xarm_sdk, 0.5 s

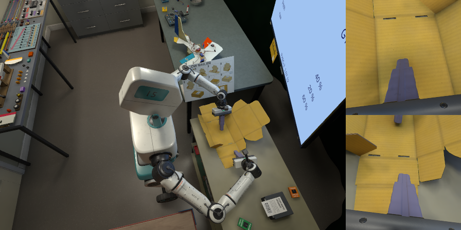R 519 -137 51, 4 67 -75, 100 -6 0, 0. L 495 67 19, -8 -56 -82, -99 -7 14, 0. Base. Camera 106 -502 1303, 5 51 -86, 98 -20 -7
right.set_servo_cartesian([518.8, -137.2, 51.3, -179.8, -41.8, 86.6])
right.set_gripper_position(0)
left.set_servo_cartesian([495.5, 67.4, 19.2, 170.3, -33.5, -80.7])
left.set_gripper_position(0)
base.move(0.0, 0.0, 0.0)

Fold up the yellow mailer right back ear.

right.set_servo_cartesian([597.8, -151.4, 28.8, -178.8, -51.5, 83.1])
left.set_servo_cartesian([488.9, 66.2, 1.3, 169.2, -32.6, -80.5])
left.set_gripper_position(2)
base.move(0.2, 0.1, 0.0)
